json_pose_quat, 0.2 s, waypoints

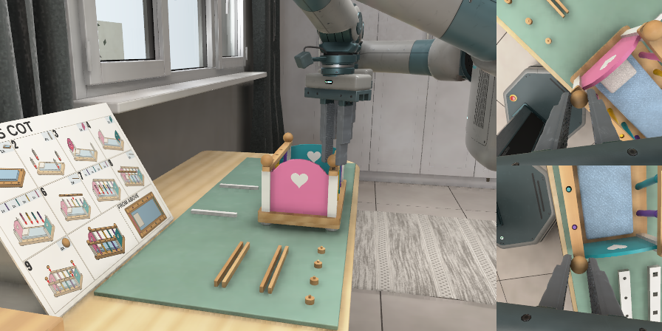R 400 -189 165, 0 0 -100, 96 -28 0, 25. L 401 82 166, 0 0 -100, 81 -58 0, 25. Base. Camera 343 985 374, 25 -94 -24, -97 -25 0
{"right": {"position": [0.400, -0.189, 0.165], "rotation": [0.001, -0.801, -0.598, 0.000], "gripper": 0.025}, "left": {"position": [0.401, 0.082, 0.166], "rotation": [0.001, -0.890, -0.456, 0.002], "gripper": 0.025}, "base": [0.000, 0.000, 0.000]}

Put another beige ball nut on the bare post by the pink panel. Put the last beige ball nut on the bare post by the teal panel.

{"right": {"position": [0.400, -0.189, 0.161], "rotation": [0.001, -0.801, -0.598, -0.001], "gripper": 0.015}, "left": {"position": [0.401, 0.081, 0.161], "rotation": [0.001, -0.890, -0.456, 0.001], "gripper": 0.000}}
